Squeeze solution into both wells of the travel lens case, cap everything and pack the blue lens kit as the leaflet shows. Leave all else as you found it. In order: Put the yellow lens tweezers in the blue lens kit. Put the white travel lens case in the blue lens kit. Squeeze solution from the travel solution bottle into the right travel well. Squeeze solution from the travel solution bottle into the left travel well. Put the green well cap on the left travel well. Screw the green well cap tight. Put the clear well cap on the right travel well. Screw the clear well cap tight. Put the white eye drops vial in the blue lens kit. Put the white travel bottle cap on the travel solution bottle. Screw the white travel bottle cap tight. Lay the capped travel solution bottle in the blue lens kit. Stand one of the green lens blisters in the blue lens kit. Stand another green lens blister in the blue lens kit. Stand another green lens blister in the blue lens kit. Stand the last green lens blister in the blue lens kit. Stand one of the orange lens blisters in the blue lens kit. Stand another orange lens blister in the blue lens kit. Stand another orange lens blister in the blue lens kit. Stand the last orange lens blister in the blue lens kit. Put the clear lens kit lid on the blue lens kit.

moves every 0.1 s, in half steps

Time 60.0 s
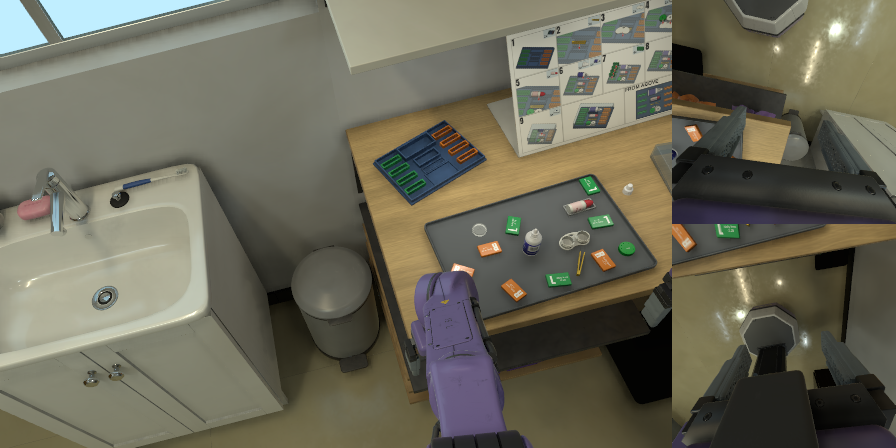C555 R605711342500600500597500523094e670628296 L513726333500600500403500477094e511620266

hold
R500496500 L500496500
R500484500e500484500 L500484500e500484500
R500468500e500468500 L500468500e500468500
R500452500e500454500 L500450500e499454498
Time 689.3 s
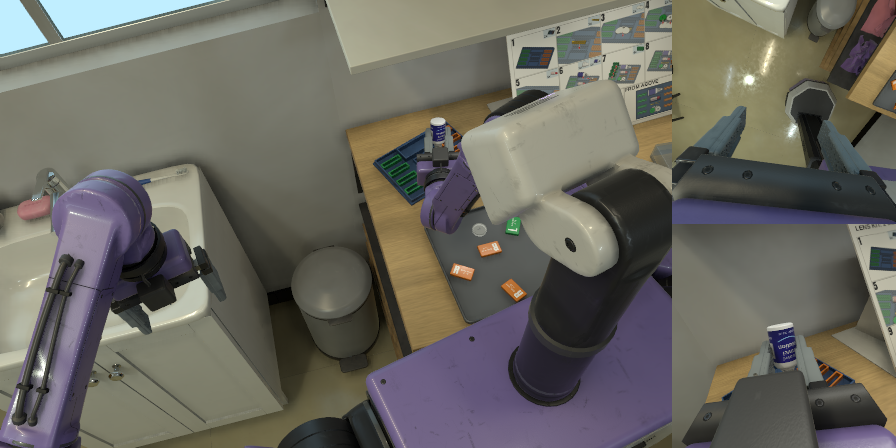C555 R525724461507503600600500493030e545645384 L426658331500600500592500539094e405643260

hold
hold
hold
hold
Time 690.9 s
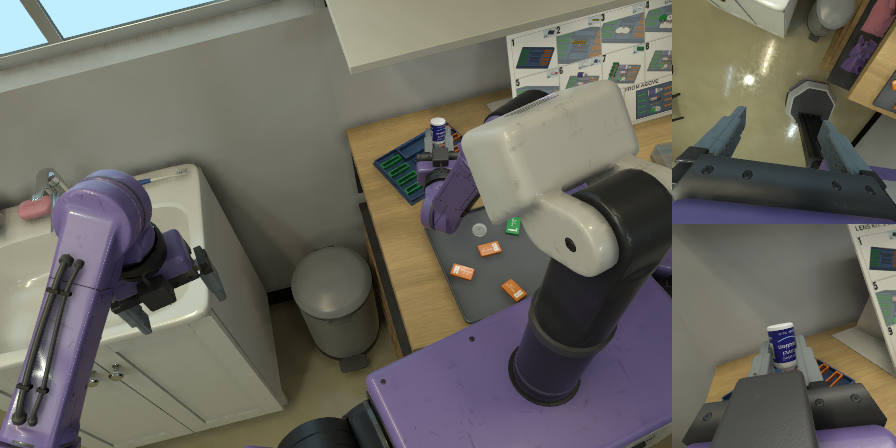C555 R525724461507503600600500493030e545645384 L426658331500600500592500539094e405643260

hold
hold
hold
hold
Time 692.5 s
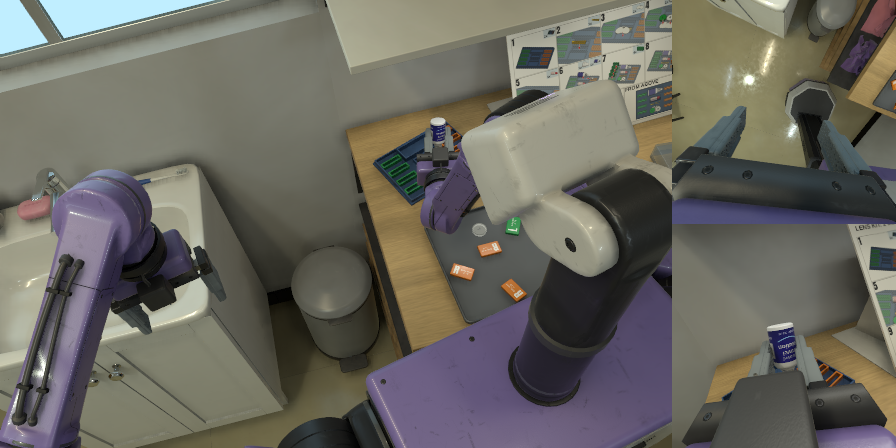C555 R525724461507503600600500493030e545645384 L426658331500600500592500539094e405643260

hold
hold
hold
hold
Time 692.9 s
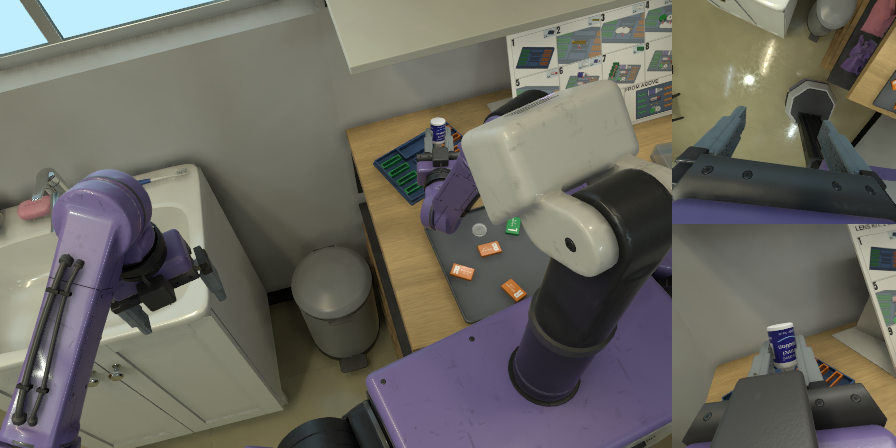C555 R525724461507503600600500493030e545645384 L426658331500600500592500539094e405643260

hold
hold
hold
hold
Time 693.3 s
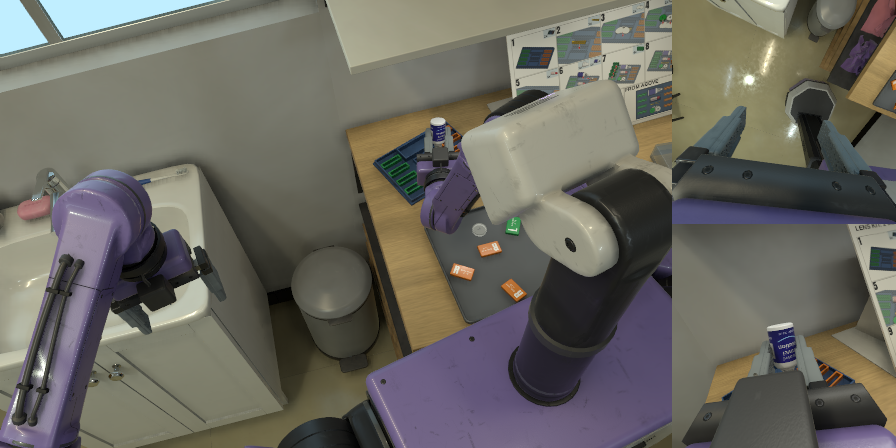C555 R525724461507503600600500493030e545645384 L426658331500600500592500539094e405643260

hold
hold
hold
hold
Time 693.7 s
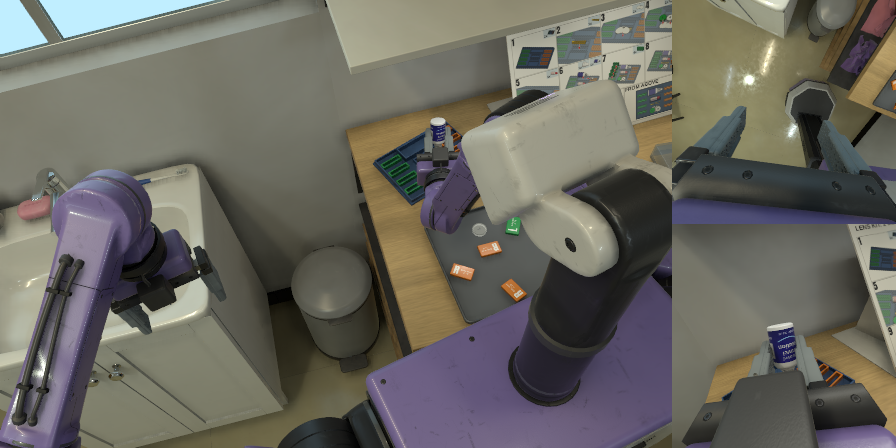C555 R525724461507503600600500493030e545645384 L426658331500600500592500539094e405643260

hold
hold
hold
hold
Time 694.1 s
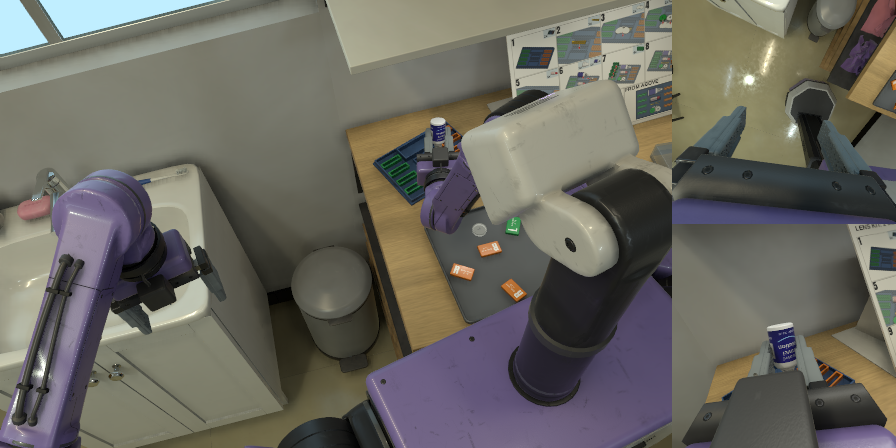C555 R525724461507503600600500493030e545645384 L426658331500600500592500539094e405643260

hold
hold
hold
hold
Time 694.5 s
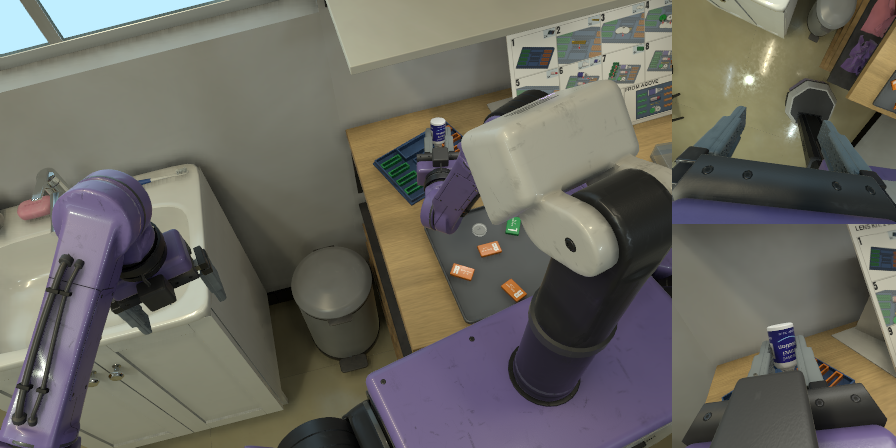C555 R525724461507503600600500493030e545645384 L426658331500600500592500539094e405643260

hold
hold
hold
hold
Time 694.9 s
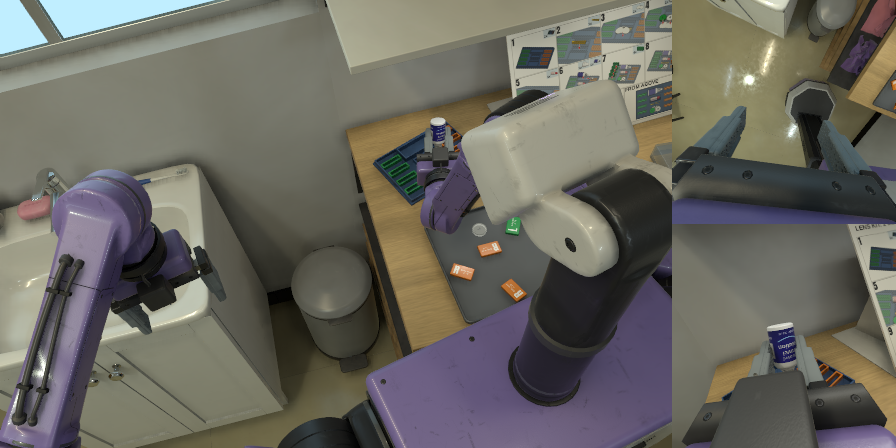C555 R525724461507503600600500493030e545645384 L426658331500600500592500539094e405643260

hold
hold
hold
hold
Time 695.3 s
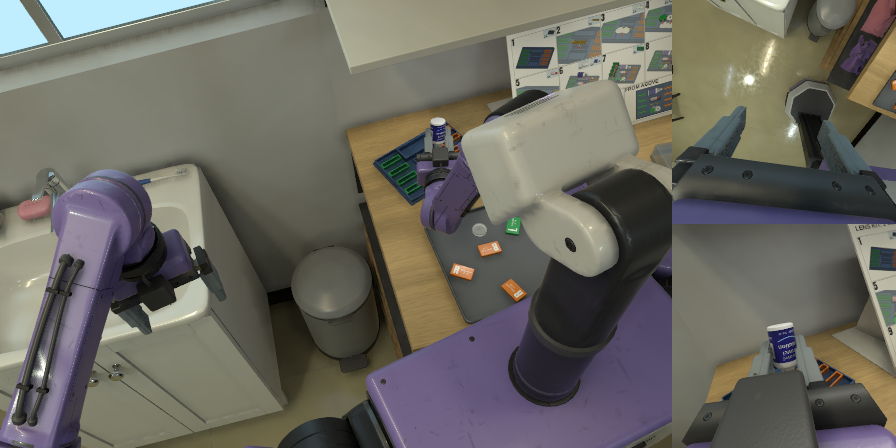C555 R525724461507503600600500493030e545645384 L426658331500600500592500539094e405643260

hold
hold
hold
hold
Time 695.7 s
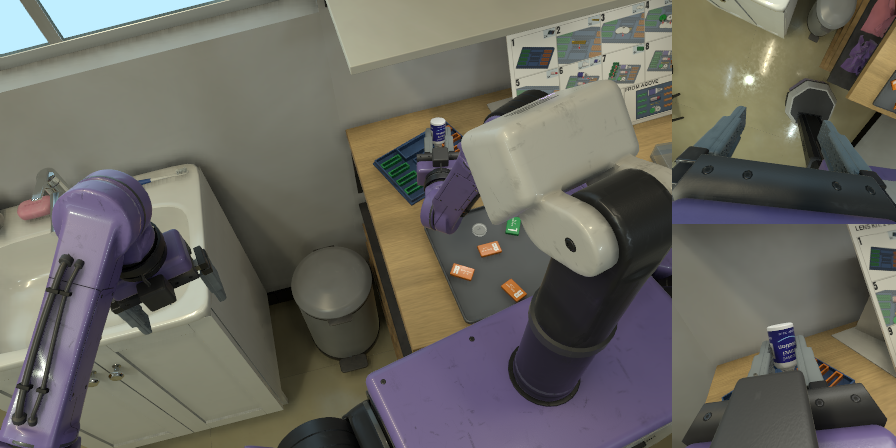C555 R525724461507503600600500493030e545645384 L426658331500600500592500539094e405643260

hold
hold
hold
hold
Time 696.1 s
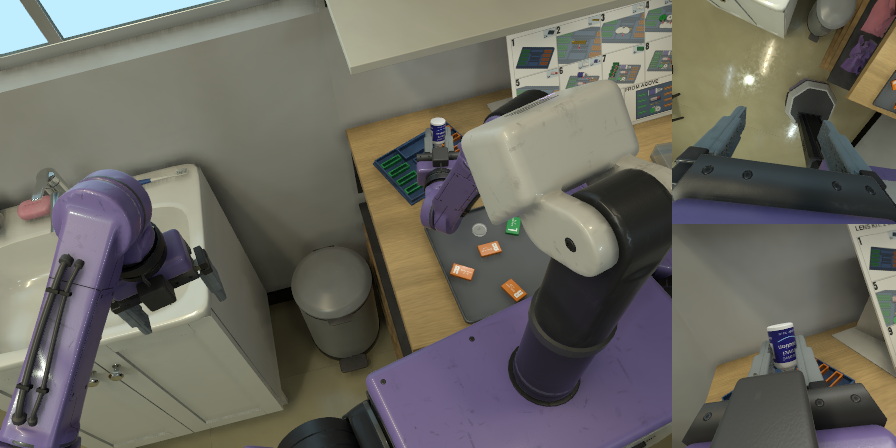C555 R525724461507503600600500493030e545645384 L426658331500600500592500539094e405643260

hold
hold
hold
hold
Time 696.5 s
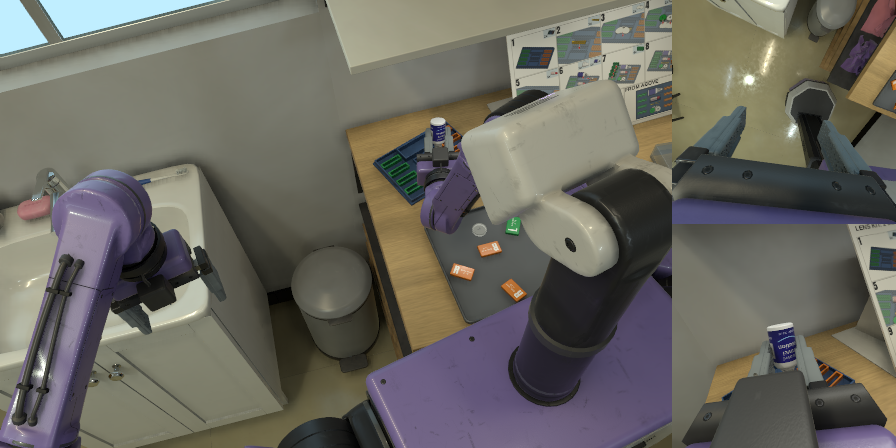C555 R525724461507503600600500493030e545645384 L426658331500600500592500539094e405643260

hold
hold
hold
hold
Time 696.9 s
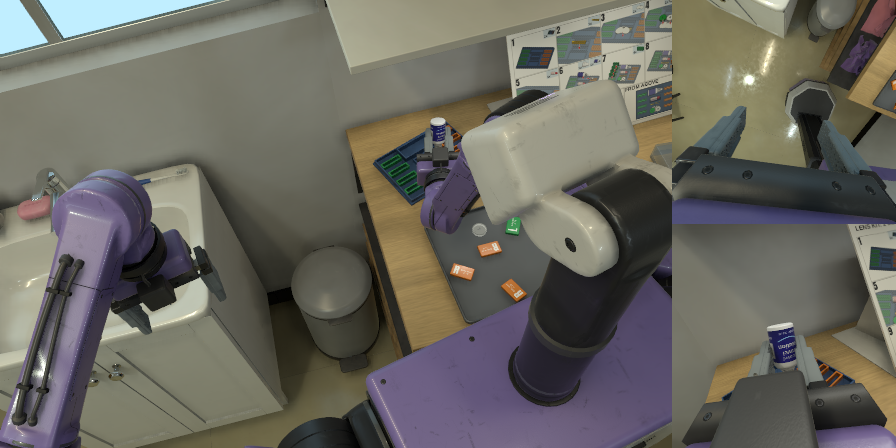C555 R525724461507503600600500493030e545645384 L426658331500600500592500539094e405643260

hold
hold
hold
hold
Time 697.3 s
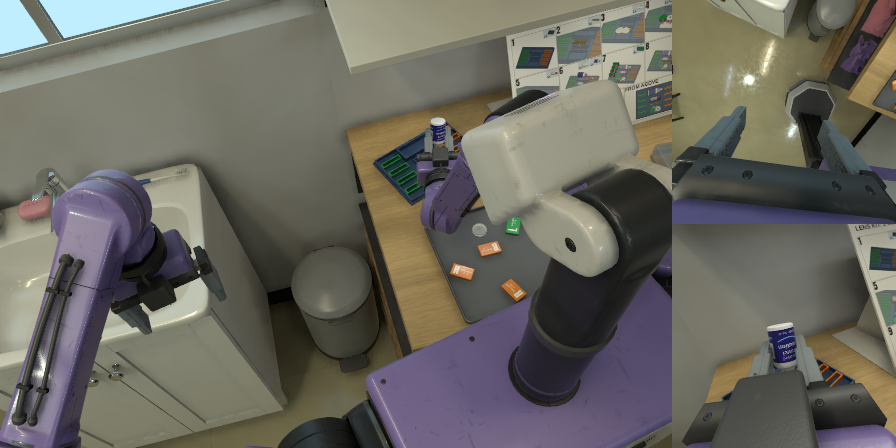C555 R525724461507503600600500493030e545645384 L426658331500600500592500539094e405643260

hold
hold
hold
hold
